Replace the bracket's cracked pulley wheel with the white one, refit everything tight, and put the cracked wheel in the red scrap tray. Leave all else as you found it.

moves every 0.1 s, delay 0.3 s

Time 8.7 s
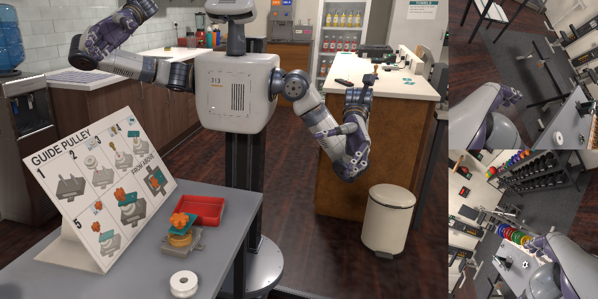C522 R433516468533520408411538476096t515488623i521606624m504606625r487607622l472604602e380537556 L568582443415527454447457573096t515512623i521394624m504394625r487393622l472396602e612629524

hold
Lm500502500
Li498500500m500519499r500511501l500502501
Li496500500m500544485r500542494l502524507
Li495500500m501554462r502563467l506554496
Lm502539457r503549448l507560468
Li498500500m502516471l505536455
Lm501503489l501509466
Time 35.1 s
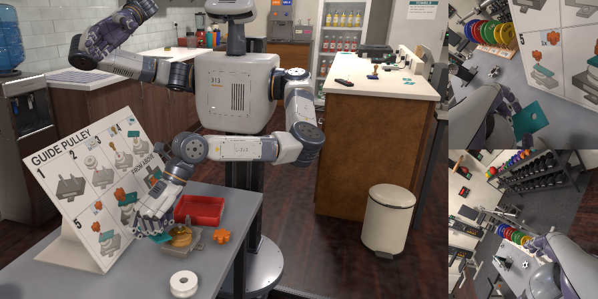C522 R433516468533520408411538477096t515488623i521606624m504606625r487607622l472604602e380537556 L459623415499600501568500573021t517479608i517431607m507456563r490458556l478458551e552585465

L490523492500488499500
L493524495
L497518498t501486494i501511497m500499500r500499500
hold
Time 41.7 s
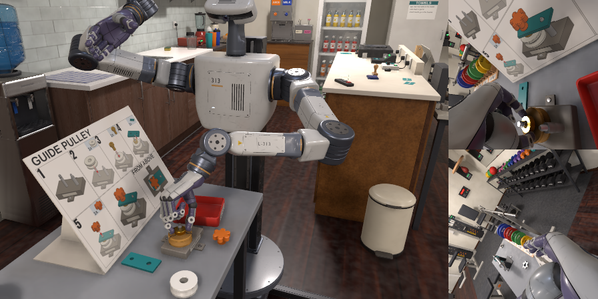C522 R433516468533520408411538476096t515488623i521606624m504606625r487607622l472604602e380537556 L474623424510593464596500528013t514473624i515433625m506457574r490460566l478461559e573584464

Lm501500497
Lt501490498i501509498m500500497r500500497l501500497
Lt501492498i501507498m500500497r500500497
Lt501495499i501504499m500500497r500500497l500500498
Lt501494499i501505499m500500497r500500497l500500498
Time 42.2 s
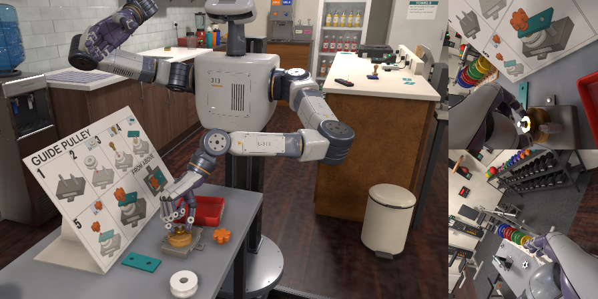C522 R433516468533520408411538476096t515488623i521606624m504606625r487607622l472604602e380537556 L474624424510593464596500528012t515472624i515435625m507457571r490460564l479461557e573584464

Lt501493499i501507499m500500497r500500497l500499498
L500500500t501491498i501509498m500500497
L500491500t501490497i501510497m500500497r499499498l500499499
L500480499t501492498i501508498m500499498l500499499
L500466499t501494498i501507498r500499499l500499499
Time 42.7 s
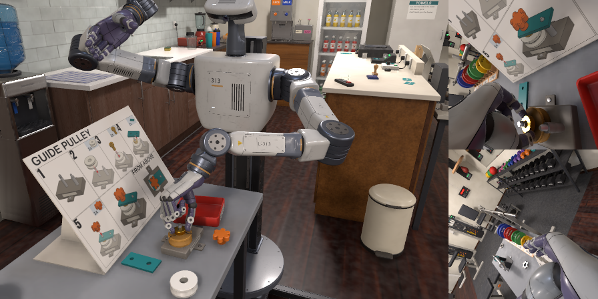C522 R433516468533520408411538476096t515488623i521606624m504606625r487607622l472604602e380537556 L474624424510593464596500528012t515472624i515435625m507456567r491460559l479461553e573584464

L497461500t500497499i501503499r500498499
L480474501500502500500i501504499m500500501r500498500l500500501
L463493500500505500500t500495499i501505499
L454506499501507500500t500493499i501506499e459498499
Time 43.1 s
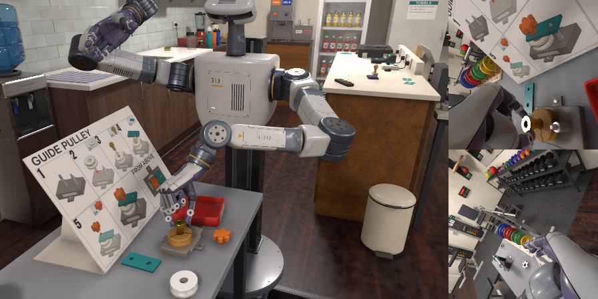C522 R433516468533520408411538477096t515488623i521606624m504606625r487607622l472604602e380537556 L474616424510593464596500528012t515472624i515435625m507456564r490459557l479459552e573580463

L456513498500506500500t500492498i501508498m500500499r500500499l500500499e460499501
L471523499499504500500t500491498i501509497m500499499l500499499
L485532500t500491498i501510497r500499499l500499499
L496531500
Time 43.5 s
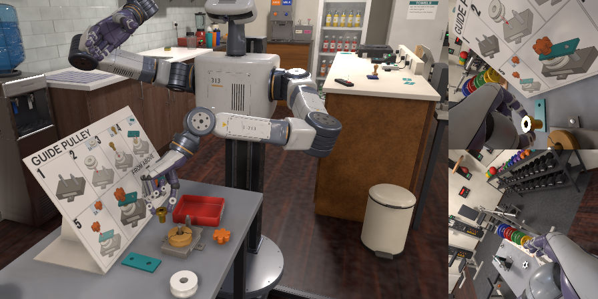C522 R433516468533520408411538477096t515488623i521606624m504606625r487607622l472604602e380537556 L461611424508593464598500522012t515472624i516435625m507456564r490458557l478459553e560577462

L499522500m500500499
L500511499
hold
hold
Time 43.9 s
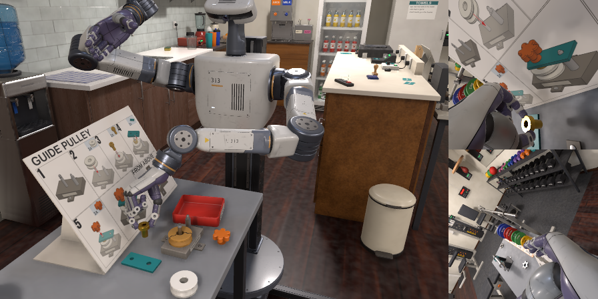C522 R433516468533520408411538477096t515488623i521606624m504606625r487607622l472604602e380537556 L453622423507593463598500518012t515472624i516435625m507455563r490457556l478458551e553582464

hold
L501504501
L501508501
L501510501
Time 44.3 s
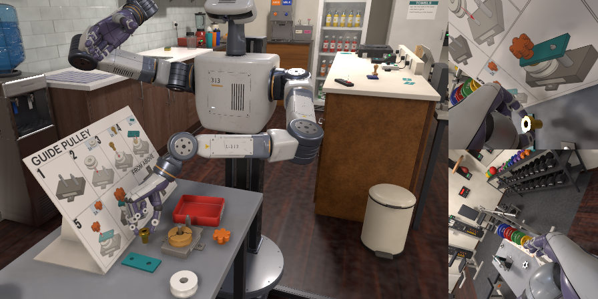C522 R433516468533520408411538476096t515488623i521606624m504606625r487607622l472604602e380537556 L452624423507593463598500518012t515472624i516435625m507455563r490457556l478458551e553583464

L501508500
L500505500
Lt500493498i501507498
Lt500498500i500502500
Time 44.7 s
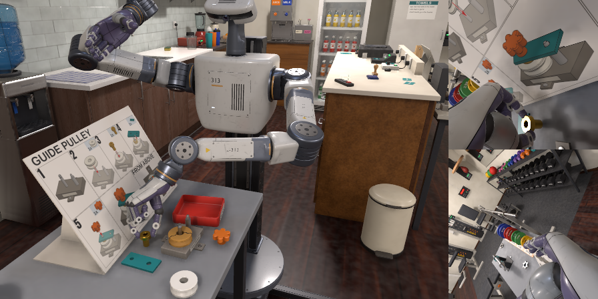C522 R433516468533520408411538477096t515488623i521606624m504606625r487607622l472604602e380537556 L453628424507593463598500518012t515472624i516435625m507455563r490457556l478458551e553585464

Lt500501500i500499500
Lt500503500i500497500
Lt500505500i500495500
Lt500506500i500494500m500501505r500502503l501502503
Lm500501506r500501503l500501503
Lm500500506r500502507l500501504
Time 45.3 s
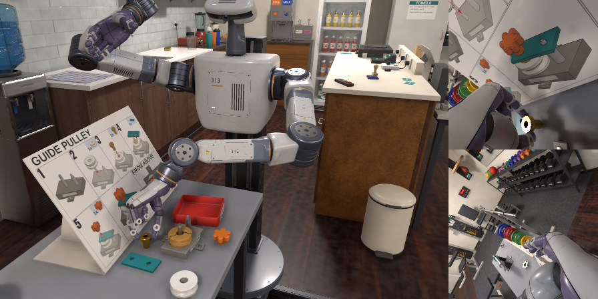C522 R433516468533520408411538477096t515488623i521606624m504606625r487607622l472604602e380537556 L453628424507593463598500519015t515474624i516433625m507455563r490457556l478458551e553585464

Lm500500506r500501505l500500503
Lm500500505r500500503l500500503
Lr500500502
Lm500500502r500500502
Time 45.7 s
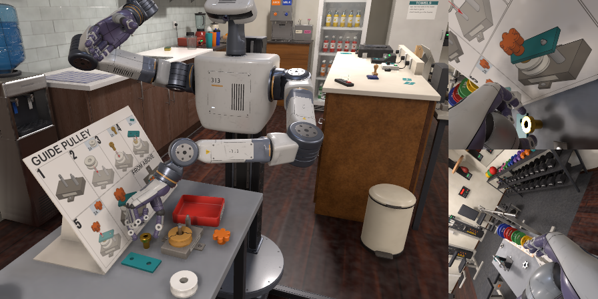C522 R433516468533520408411538477096t515488623i521606624m504606625r487607622l472604602e380537556 L453628424507593463598500518023t515479624i516427625m507456568r490459561l478459555e553585464

Ll501500501
L500498500t500507500i499493500r500501501l501502502
L501489500t500515500i499485500l500501501
L502478500l500501501
L509472500500502500500t500508500i500492500
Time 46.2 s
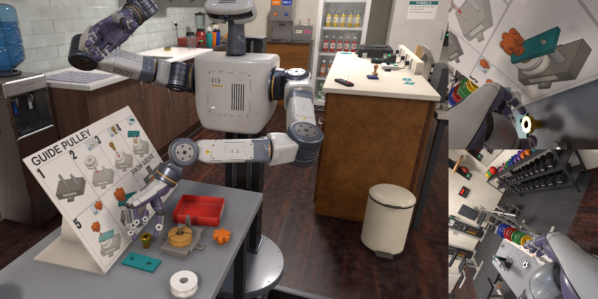C522 R433516468533520408411538477096t515488623i521606624m504606625r487607622l472604602e380537556 L453628424507593463598500518023t515480624i516427625m507456574r490459565l478459558e553585464

L518471501501504500500
L529479501501509500500
L536490500500513500500
L539500500500515500500e541498501
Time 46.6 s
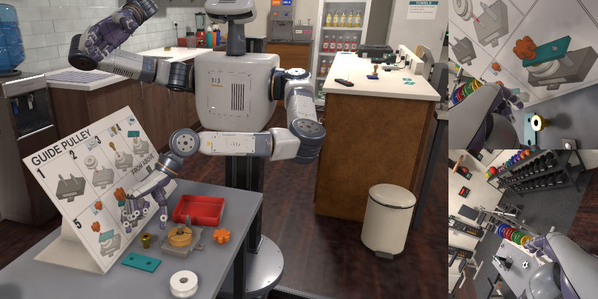C522 R433516468533520408411538476096t515488623i521606624m504606625r487607622l472604602e380537556 L454621424506593463598500517045t515494624i515413625m507456574r490460566l478461559e555582463

L536508501501513500500e538503504
L524519500501508500500e525509505
L510528500
L502526500
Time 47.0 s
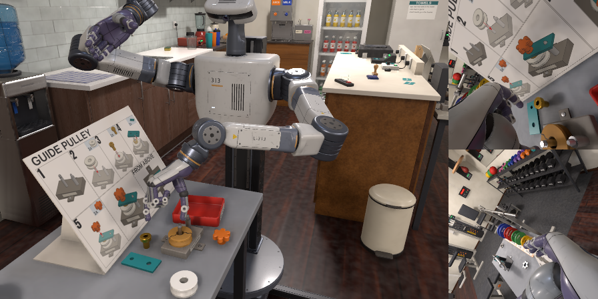C522 R433516468533520408411538476096t515488623i521606624m504606625r487607622l472604602e380537556 L468615424500593462600500501046t515495624i515412625m507456574r490460566l478461559e570580463

L501518500
L500508500
L500503500
L500501500
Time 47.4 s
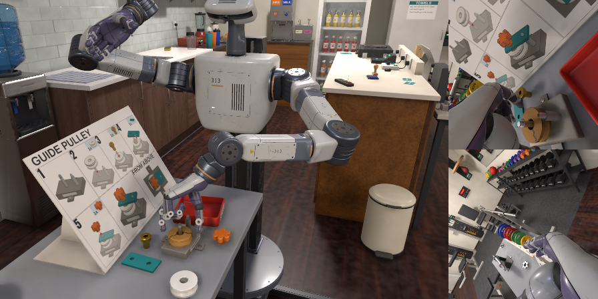C522 R433516468533520408411538477096t515488623i521606624m504606625r487607622l472604602e380537556 L474625424497593463600500494046t515495624i515412625m507456574r490460566l478461559e576585465

Lt500493500i500507500
Lt500487500i500513500
Lt500488500i500512500
Lt500495500i500502500
